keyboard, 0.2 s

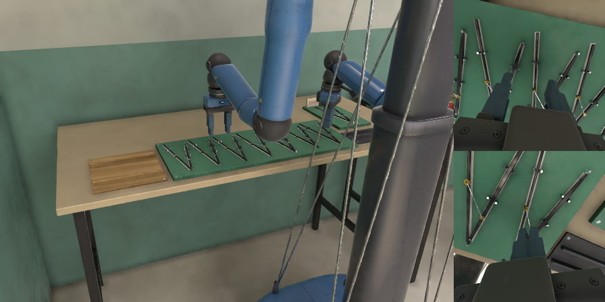R 364 499 1289, -1 100 1, 54 0 84, 4. L -25 491 1201, 0 100 1, 93 0 37, 50. Base. Camera 547, 0 43 90, 100 0 0

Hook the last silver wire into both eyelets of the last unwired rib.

R> d2 r6 s1 z40
